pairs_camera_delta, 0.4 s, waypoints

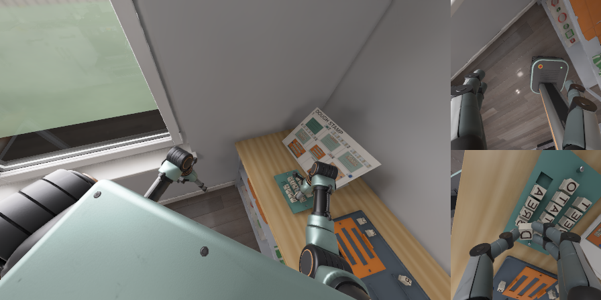R 373 222 762, 0 59 81, 67 -60 44, 17, tips 0 -18 145, 12 17 147, -12 17 146. L -162 167 729, 0 58 81, 92 32 -23, 126, tips 0 75 145, 12 -74 147, -12 -74 147. Base. Camera 844, 0 -58 -81

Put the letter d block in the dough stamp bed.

R: position x=-29 y=-56 z=+50 rotation rx=+0.6 ry=+15.2 rz=+21.2 grip=-15 thumb thumb_x=+0 thumb_y=+9 thumb_z=-3 index index_x=+0 index_y=-8 index_z=-3 middle middle_x=+0 middle_y=-7 middle_z=-2 | L: position x=+0 y=+0 z=+0 rotation rx=-0.1 ry=+0.0 rz=+0.0 | base forward=+0 left=+0 turn_left=+0.0
